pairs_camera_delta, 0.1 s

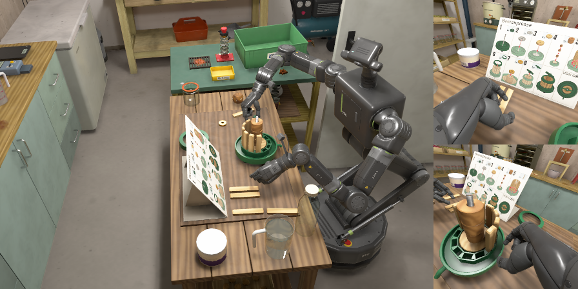R 176 -118 1889, 18 94 30, -93 27 -26, 16, tips 15 25 125, 16 70 126, 6 43 74, -10 40 66, -21 39 60. L 166 123 1659, -44 24 86, 73 -47 50, 16, tips 15 -25 124, 15 -69 125, 6 -43 74, -10 -40 66, -22 -39 59. Base. Camera 1286, -4 -75 -66

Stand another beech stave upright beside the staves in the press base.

R: position x=+0 y=+0 z=+0 grip=-1 thumb thumb_x=+0 thumb_y=+0 thumb_z=+0 index index_x=+0 index_y=+0 index_z=+0 middle middle_x=+0 middle_y=+0 middle_z=+0 ring ring_x=+0 ring_y=+0 ring_z=+0 little little_x=+0 little_y=-1 little_z=+0 | L: position x=-7 y=+23 z=-17 rotation rx=-3.5 ry=-4.8 rz=-8.7 grip=-1 thumb thumb_x=+0 thumb_y=+0 thumb_z=+0 index index_x=+0 index_y=+0 index_z=+0 middle middle_x=+0 middle_y=+0 middle_z=+0 ring ring_x=+0 ring_y=+0 ring_z=+0 little little_x=+1 little_y=+0 little_z=+0 | base forward=+0 left=+0 turn_left=+0.0
